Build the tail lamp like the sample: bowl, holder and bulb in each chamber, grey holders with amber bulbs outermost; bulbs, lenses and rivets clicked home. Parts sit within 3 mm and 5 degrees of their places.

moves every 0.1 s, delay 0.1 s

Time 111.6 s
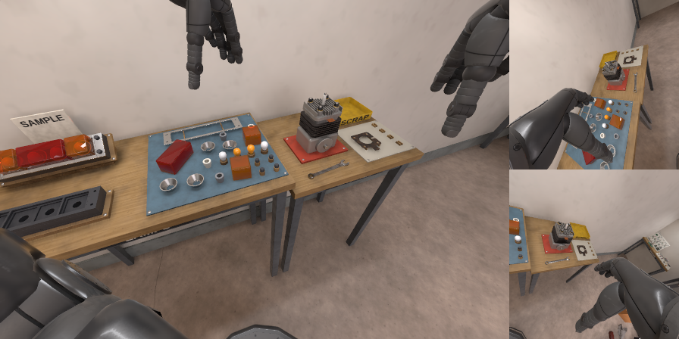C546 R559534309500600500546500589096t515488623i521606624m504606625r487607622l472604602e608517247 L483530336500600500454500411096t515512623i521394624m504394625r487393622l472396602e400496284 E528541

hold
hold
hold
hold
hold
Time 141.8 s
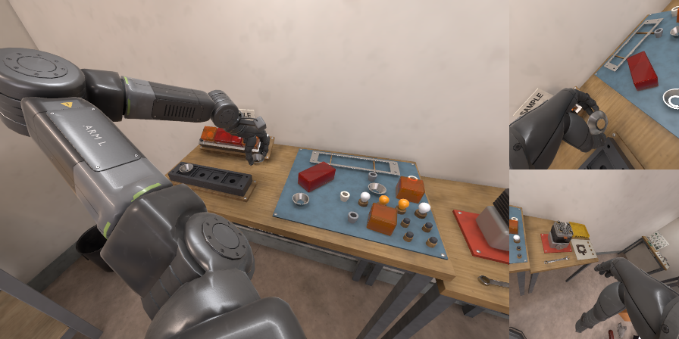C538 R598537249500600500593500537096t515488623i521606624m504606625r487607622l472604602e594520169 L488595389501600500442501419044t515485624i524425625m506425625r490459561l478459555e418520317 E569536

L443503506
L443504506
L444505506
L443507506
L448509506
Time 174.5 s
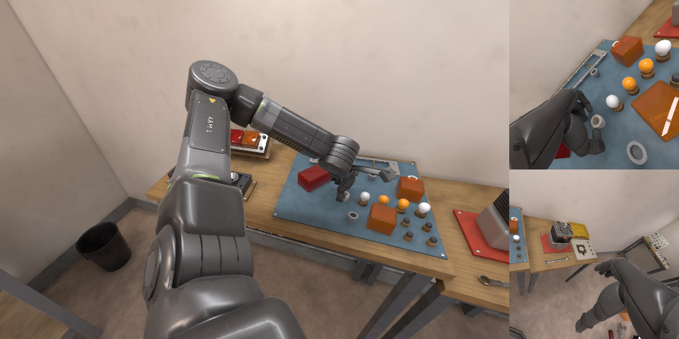C538 R598537249500600500593500537096t515488623i521606624m504606625r487607622l472604602e594520169 L559616362500600500441500419020t516478606i517429607m506456574r490460566l479461560e475532355 E569536

hold
hold
Lt501497500i500502500
Lt501495500i500505500
hold
Li500505500
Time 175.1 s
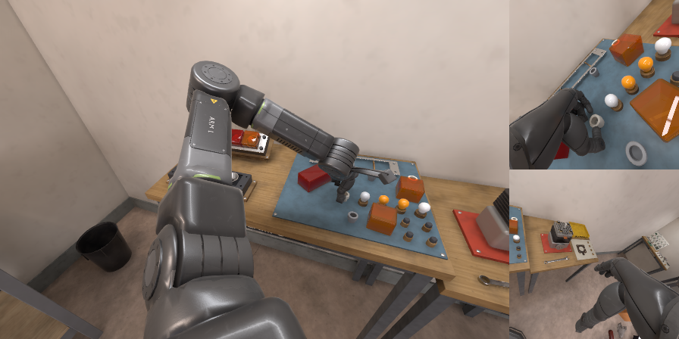C538 R598537249500600500593500537096t515488623i521606624m504606625r487607622l472604602e594520169 L559617362500600500441500419014t517474606i517432607m506456574r490460566l479461560e475532355 E569536

Li500505500
Lt500499500
Lt500498500i500505500
Lt500501500i500501500
Lt500499499i500502499m500500499r500500499l500500499
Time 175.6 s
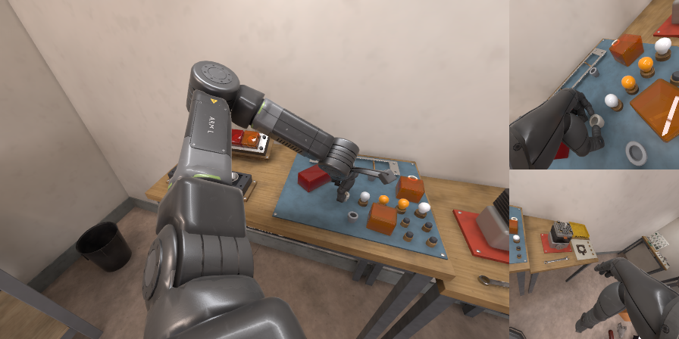C538 R598537249500600500593500537096t515488623i521606624m504606625r487607622l472604602e594520169 L559617362500600500441500419011t517473607i518437608m506457574r490460566l479461560e475532355 E569536

Lm500500497r500500497l500500497
L500497499t500497499i500502499
L499487498m500500497r500500497
L497475499m500500497r500499498l500499498
L487463503t500498499r500499498
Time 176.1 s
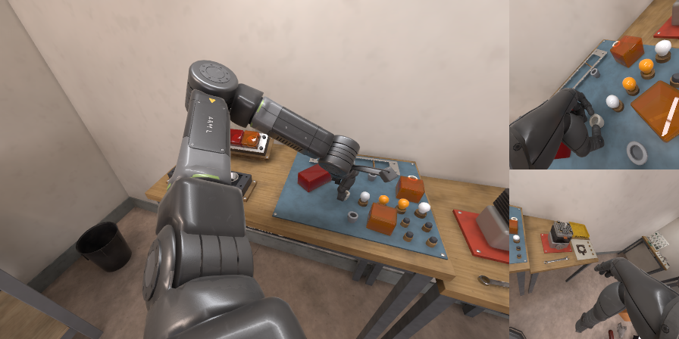C538 R598537249500600500593500537096t515488623i521606624m504606625r487607622l472604602e594520169 L558613362500600500441500419010t517472607i518436608m506456570r490460562l478460556e472531355 E569536

L476459506e454521499
L474469506e455539501
L477483505e466562503
L481493504e479588502
L485495502e491591497
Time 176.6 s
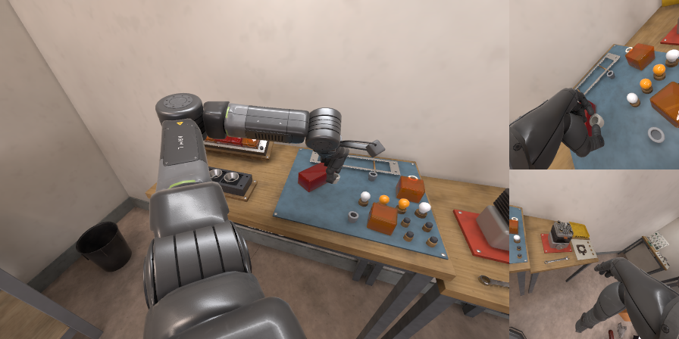C538 R598537249500600500593500537096t515488623i521606624m504606625r487607622l472604602e594520169 L548600365501600500441500419010t517472607i518436608m506456569r490459561l478460555e455555355 E569536

L484496503e497573492
L482494503e497551489
L472494506e491549484
L458492511e482545478
L447494515e477544473
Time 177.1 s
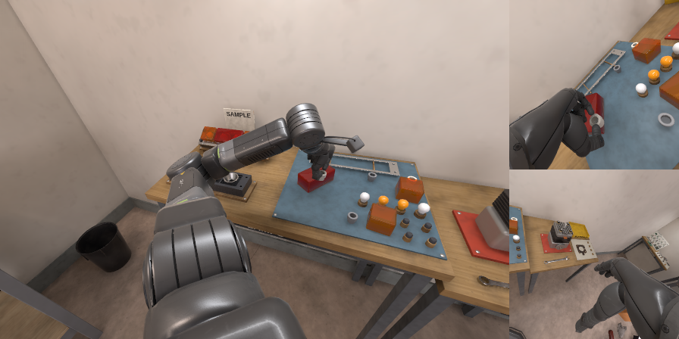C538 R598537249500600500593500537096t515488623i521606624m504606625r487607622l472604602e594520169 L536598368501600500441500419010t517472607i518436608m506456569r490459561l478460555e451585349 E569536

L442494516e477539470
L440496516e479535469
L440498515e475523470
L441499515e473515472
L442499515e475510474
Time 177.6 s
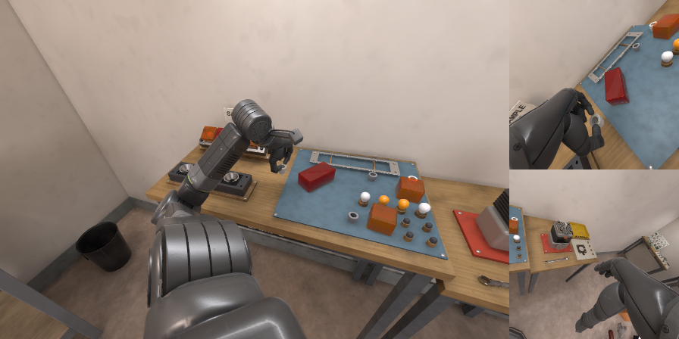C538 R598537249500600500593500537096t515488623i521606624m504606625r487607622l472604602e594520169 L507597376501600500441500419010t517472607i518436608m506456569r490459561l478460555e439600333 E569536

L441501516e472505473
L442502516e475503475
L442502516e481504478
L442503516e487506480
L443504516
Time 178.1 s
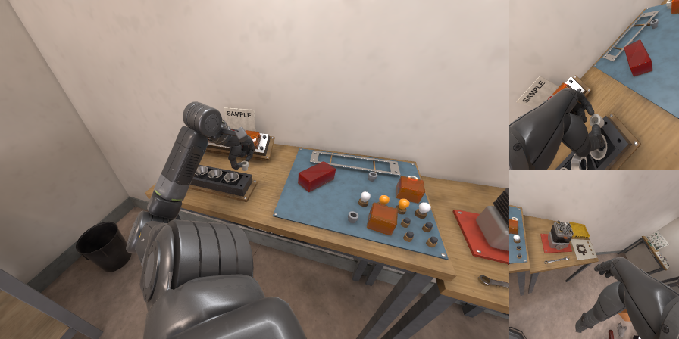C538 R598537249500600500593500537096t515488623i521606624m504606625r487607622l472604602e594520169 L477598384501600500441500419010t517472607i518436608m506456569r490459561l478460555e429603322 E569536

L443506516
L443507515
L444509515
L450510514
L460513511
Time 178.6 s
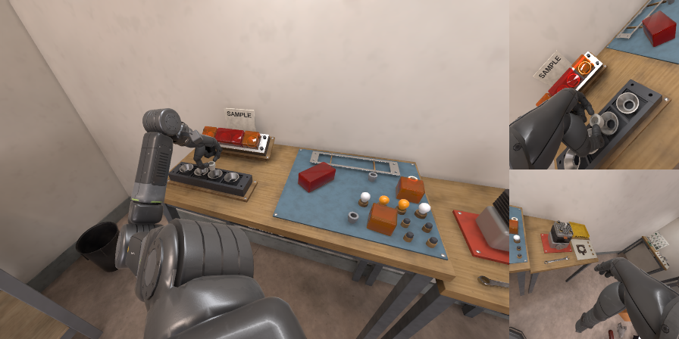C538 R599537249500600500593500537096t515488623i521606624m504606625r487607622l472604602e595520169 L447603393501600500441500419010t517472607i518436608m506456569r490459561l478460555e425603316 E569536

L476514506
L490513502
L499509500
hold
hold
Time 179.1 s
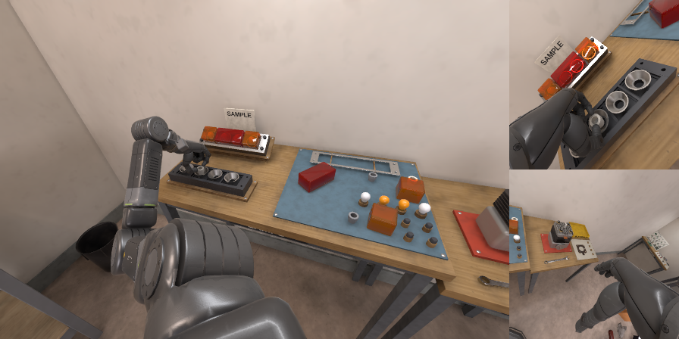C538 R599537249500600500593500537096t515488623i521606624m504606625r487607622l472604602e595520169 L443608394500600500441500419010t517472607i518436608m506456569r490459561l478460555e424604314 E569536

hold
hold
hold
L502499500
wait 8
L501499500499500497500
